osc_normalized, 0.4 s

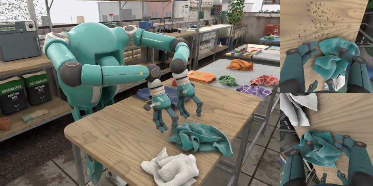R 614 -66 860, 40 0 -92, -91 9 -40, 45, tips 0 -32 146, 12 30 147, -12 31 147. L 616 112 856, 39 2 -92, 92 3 40, 46, tips 0 32 145, 12 -31 146, -12 -31 146. Base. Camera 1027 -635 1317, -65 65 -39, 71 71 -1

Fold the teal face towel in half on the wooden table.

[0.001, 0.021, -0.011, -0.014, 0.078, 0.018, 0.43, 0.000, 0.027, -0.005, 0.000, -0.022, 0.000, 0.000, -0.019, 0.000, 0.022, -0.031, -0.014, -0.013, 0.085, 0.049, 0.32, 0.000, 0.008, 0.000, 0.000, 0.000, 0.000, 0.000, 0.000, 0.000, 0.000, 0.000, 0.000]
